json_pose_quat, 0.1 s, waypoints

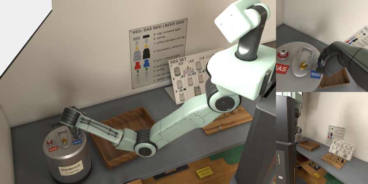R 666 265 1026, 0 0 -100, 68 -74 0, 21, tips 20 34 149, 32 74 150, 8 75 149, -14 51 67. Base. Camera -234 819 2115, 51 -58 -64, -76 -64 -3
{"arm": {"position": [0.666, 0.265, 1.026], "rotation": [0.001, 0.932, 0.363, 0.001], "gripper": 0.021, "thumb": [0.020, 0.034, 0.149], "index": [0.032, 0.074, 0.150], "middle": [0.008, 0.075, 0.149], "ring": [-0.014, 0.051, 0.067]}, "base": [0.000, 0.000, 0.000]}

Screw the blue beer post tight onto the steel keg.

{"arm": {"position": [0.665, 0.264, 1.025], "rotation": [0.001, 0.804, 0.594, 0.001], "gripper": 0.031, "thumb": [0.020, 0.030, 0.149], "index": [0.032, 0.082, 0.150], "middle": [0.008, 0.080, 0.149], "ring": [-0.014, 0.049, 0.072]}, "base": [0.001, 0.000, 0.000]}
